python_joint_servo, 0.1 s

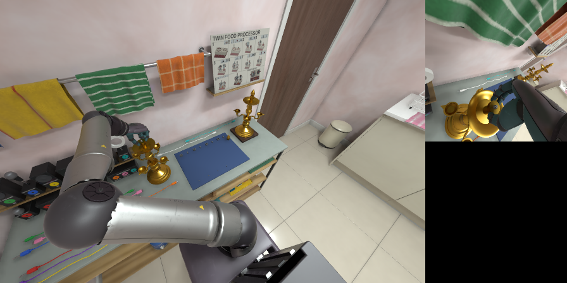R joints -65 51 -67 76 13 63 67, 597 171 1141, -1 1 -100, 56 -83 -1, 22, tips 16 28 124, 24 65 125, 6 65 125, -10 41 57, -22 41 52. Torso joints 770. Base. Camera 10 116 1654, 58 -35 -74, -52 -86 0
arm.servo_j([-1.139, 0.895, -1.165, 1.333, 0.226, 1.108, 1.169])
arm.gripper.move(0.022)
arm.move_thumb(0.016, 0.028, 0.124)
arm.move_index(0.024, 0.065, 0.125)
arm.move_middle(0.006, 0.065, 0.125)
arm.move_ring(-0.010, 0.041, 0.057)
arm.move_little(-0.022, 0.041, 0.052)
torso.move(0.770)
base.move(0.000, 0.000, 0.000)

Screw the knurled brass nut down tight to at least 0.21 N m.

arm.servo_j([-0.957, 1.086, -1.207, 0.967, 0.336, 1.667, 1.682])
arm.gripper.move(0.007)
arm.move_thumb(0.017, 0.046, 0.119)
arm.move_index(0.022, 0.056, 0.123)
arm.move_middle(0.006, 0.057, 0.122)
arm.move_little(-0.021, 0.041, 0.052)
